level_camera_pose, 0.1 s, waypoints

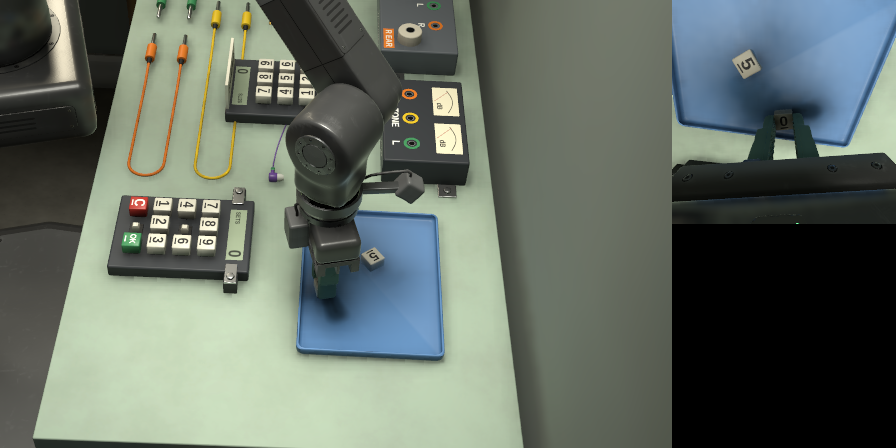R 33 927 754, 0 100 -1, 22 -1 -97, 20. Camera 954, 4 74 67, 100 -5 0
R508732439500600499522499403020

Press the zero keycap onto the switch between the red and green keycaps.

R508731439500600500522500402000
